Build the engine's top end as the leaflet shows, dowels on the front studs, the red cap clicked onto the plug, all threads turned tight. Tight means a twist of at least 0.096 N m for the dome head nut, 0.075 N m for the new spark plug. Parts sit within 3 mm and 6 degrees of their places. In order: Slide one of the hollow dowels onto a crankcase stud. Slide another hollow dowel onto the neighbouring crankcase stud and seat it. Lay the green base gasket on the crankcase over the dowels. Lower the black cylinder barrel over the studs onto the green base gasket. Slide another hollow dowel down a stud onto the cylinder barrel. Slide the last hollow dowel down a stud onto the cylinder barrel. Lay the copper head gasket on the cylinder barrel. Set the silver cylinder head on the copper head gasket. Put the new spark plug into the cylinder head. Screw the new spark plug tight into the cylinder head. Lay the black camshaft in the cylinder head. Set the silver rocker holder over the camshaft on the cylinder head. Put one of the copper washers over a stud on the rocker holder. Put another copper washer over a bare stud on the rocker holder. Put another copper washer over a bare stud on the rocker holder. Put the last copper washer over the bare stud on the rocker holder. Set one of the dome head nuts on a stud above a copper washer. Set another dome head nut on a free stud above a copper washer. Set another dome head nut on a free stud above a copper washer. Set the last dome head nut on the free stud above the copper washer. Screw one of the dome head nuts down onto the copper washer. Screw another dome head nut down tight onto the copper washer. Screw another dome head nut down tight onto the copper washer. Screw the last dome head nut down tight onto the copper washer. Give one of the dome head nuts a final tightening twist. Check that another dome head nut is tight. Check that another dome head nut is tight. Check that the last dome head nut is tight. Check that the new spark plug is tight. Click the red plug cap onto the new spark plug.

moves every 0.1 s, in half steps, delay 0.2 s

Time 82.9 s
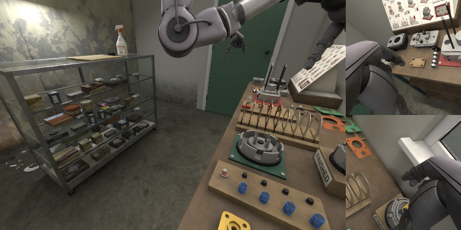C527 R600514345500600500600500493096t515488623i526605624m505606625r484606622l460602603e503499353 L602517511500600500403500475071t515512623i526396624m505456575r489460566l473462560e503497510

L474502505500468500500
L475502503500468500500
L478500504501472502500
L484500503501480502500
L490500502500488500500
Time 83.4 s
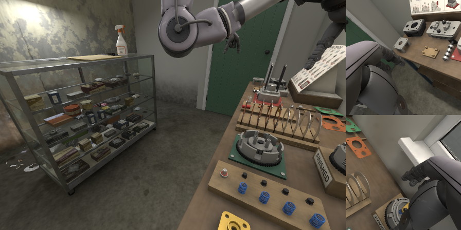C527 R600514344500600500600500493096t515488623i526605624m505606625r484606622l460602603e503499353 L595517512500600500415500447071t515512623i526396624m505456575r489460566l473462560e499499497

L494500501500492500500
L496500502
L500500500
hold
hold
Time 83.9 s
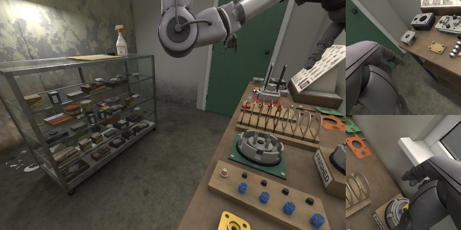C527 R600514344500600500600500493096t515488623i526605624m505606625r484606622l460602603e503499353 L593517512500600500419500442071t515512623i526396624m505456575r489460566l473462560e498500495

hold
B499502500
B498504500
B496508500
B495511500
B493514500
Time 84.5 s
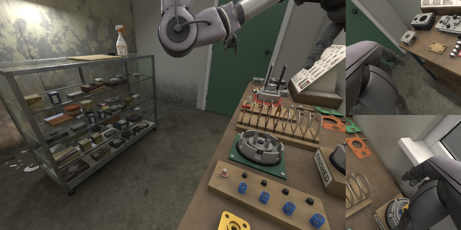C527 R600514346500600500600500493096t515488623i526605624m505606625r484606622l460602603e502499355 L593517513500600500419500442071t515512623i526396624m505456575r489460566l473462560e497500496

B492516500
B491518500
B491520500
B490522500
B489523500
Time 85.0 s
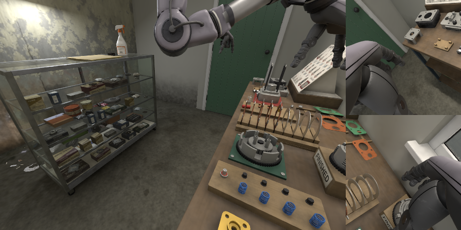C527 R596514354500600500600500493096t515488623i526605624m505606625r484606622l460602603e498499365 L589517522500600500419500442071t515512623i526396624m505456575r489460566l473462560e494500506

B488524500
B488524500
B489523500
B489523500
B489522500
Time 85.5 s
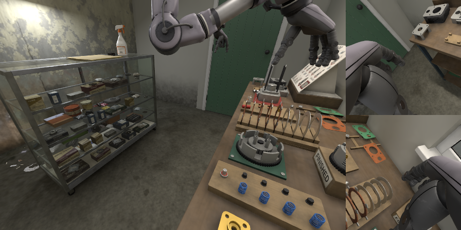C527 R591514368500600500600500493096t515488623i526605624m505606625r484606622l460602603e493499378 L584517535500600500419500442071t515512623i526396624m505456575r489460566l473462560e488500519

B489522500
B490520500
B492517500
B494514500
B495512500
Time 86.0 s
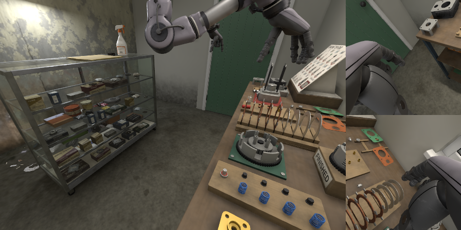C527 R586515380500600500600500493096t515488623i526605624m505606625r484606622l460602603e488499389 L579517547500600500419500442071t515512623i526396624m505456575r489460566l473462560e484500531

B496509500
B497506500
hold
hold
hold
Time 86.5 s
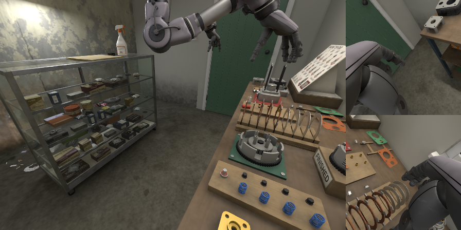C527 R584514385500600500600500493096t515488623i526605624m505606625r484606622l460602603e487499394 L577517552500600500419500442071t515512623i526396624m505456575r489460566l473462560e482500535

B501499500
B505494500
B512486500
B520478500
B527470500
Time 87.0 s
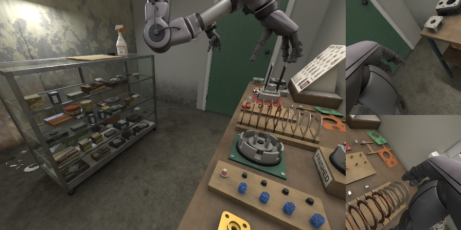C527 R585515383500600500600500493096t515488623i526605624m505606625r484606622l460602603e489499391 L579517551500600500419500442071t515512623i526396624m505456575r489460566l473462560e484500532

B533463500
B538457500
B540454500
B542452500
B544451500
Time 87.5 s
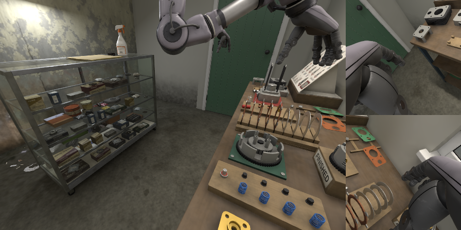C527 R601514362500600500600500493096t515488623i526605624m505606625r484606622l460602603e506499369 L595517530500600500419500442071t515512623i526396624m505456575r489460566l473462560e501500510

B543451500
B541454500
B538457500
B534462500
B528468500
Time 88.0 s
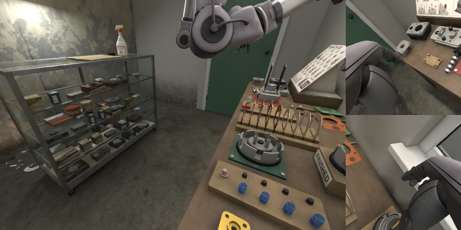C527 R621514337500600500600500493096t515488623i526605624m505606625r484606622l460602603e523499346 L614517505500600500419500442071t515512623i526396624m505456575r489460566l473462560e518500488

B522475500
B515483500
B507492500
hold
hold
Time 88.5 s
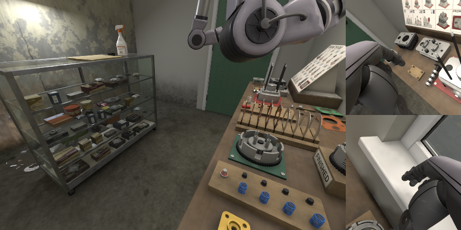C527 R635514319500600500600500493096t515488623i526605624m505606625r484606622l460602603e537499328 L628517487500600500419500442071t515512623i526396624m505456575r489460566l473462560e532500470

hold
hold
hold
hold
E491499
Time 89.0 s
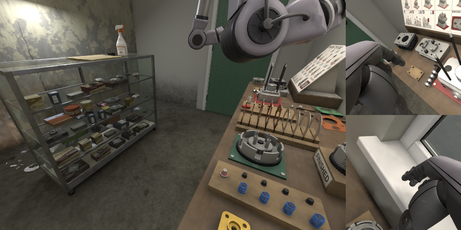C527 R634514320500600500600500493096t515488623i526605624m505606625r484606622l460602603e536499329 L627517487500600500419500442071t515512623i526396624m505456575r489460566l473462560e532500470

E469497
E437494
E404491
E377488
E362487
E357486
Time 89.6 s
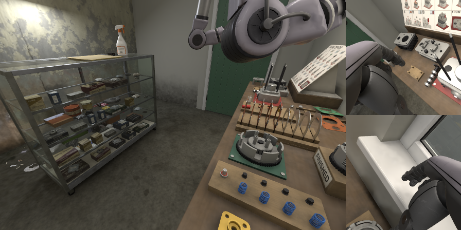C527 R634514320500600500600500493096t515488623i526605624m505606625r484606622l460602603e536499329 L627517487500600500419500442071t515512623i526396624m505456575r489460566l473462560e532500470

E366487
E386489
E418492
E453495
hold
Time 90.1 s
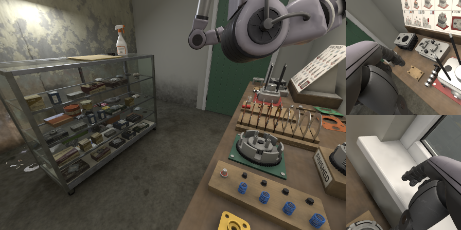C527 R634514320500600500600500493096t515488623i526605624m505606625r484606622l460602603e536499329 L627517487500600500419500442071t515512623i526396624m505456575r489460566l473462560e532500470

hold
hold
hold
hold
hold
